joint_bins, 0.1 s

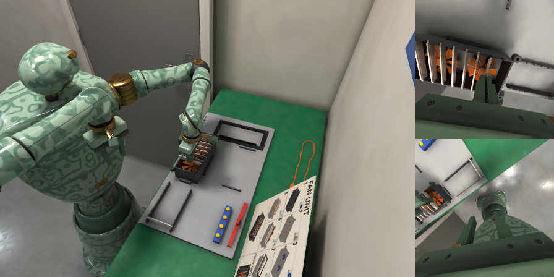R joints 132 9 -86 108 -91 107 -111, 312 30 293, 0 1 -100, -4 -100 -1, 40. L joints 102 69 -97 128 -120 106 44, 373 286 100, -9 -3 -100, 32 -95 0, 2. Torso joints 294. Camera 887 -198 918, -46 53 -71, 76 65 -1

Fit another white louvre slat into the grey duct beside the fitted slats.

128 128 128 128 128 128 128 92 127 128 128 127 128 127 127 1 128
